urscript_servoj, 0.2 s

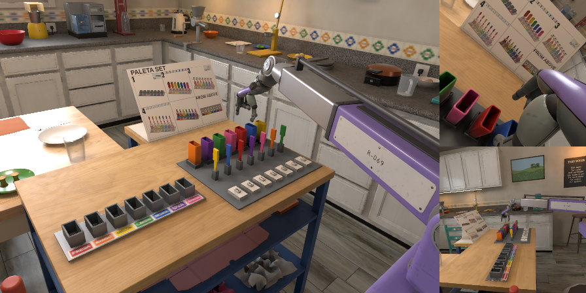R joints 20 96 245 15 -61 -25, 841 -222 146, 0 0 -100, 100 4 0, 38, tips 15 8 122, 15 87 123, 6 36 87, -9 31 78, -19 32 70. Torso joints 636. Base. Camera 25 564 589, 69 -57 -46, -62 -78 4
servoj([0.3420, 1.6686, 0.245, 0.2575, -1.0721, -0.4315])
rq_move(151)
set_thumb([0.015, 0.008, 0.122])
set_index([0.015, 0.087, 0.123])
set_middle([0.006, 0.036, 0.087])
set_ring([-0.009, 0.031, 0.078])
set_little([-0.019, 0.032, 0.070])
set_torso([0.636])
set_base([0.000, 0.000, 0.0000])

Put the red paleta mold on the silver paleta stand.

servoj([0.3305, 1.6421, 0.244, 0.2542, -1.0436, -0.4265])
set_thumb([0.014, 0.009, 0.122])
set_index([0.016, 0.087, 0.123])
set_middle([0.007, 0.036, 0.087])
set_ring([-0.009, 0.031, 0.077])
set_little([-0.018, 0.032, 0.071])
